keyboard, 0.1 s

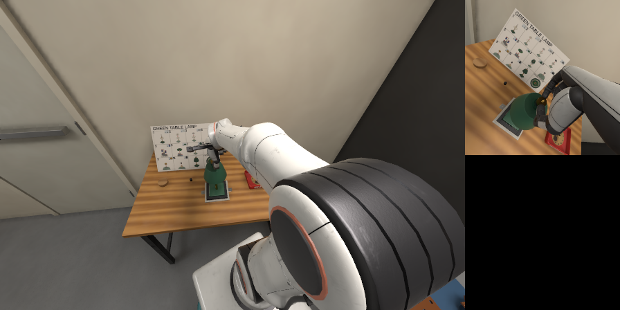R -89 550 536, -1 100 0, -26 0 97, 9, tips 25 45 154, 25 88 156, 9 64 89, -14 60 80, -31 59 72. Camera 797, 0 68 73, 100 0 0

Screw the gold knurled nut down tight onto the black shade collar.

> s1 e4 x9
